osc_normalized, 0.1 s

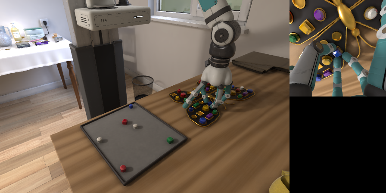R 632 140 22, 0 0 -100, 100 1 0, 21, tips 0 -19 147, 107 -35 134, 11 15 147, -12 15 147, -107 -35 133. Camera 931 -385 385, -70 50 -52, 59 81 -2

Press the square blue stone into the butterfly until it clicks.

[0.000, 0.000, 0.000, 0.000, 0.000, 0.000, 0.69, 0.000, 0.000, 0.000, 0.004, -0.001, -0.009, 0.000, 0.000, 0.000, 0.000, 0.000, 0.000, 0.000, 0.000, 0.000]
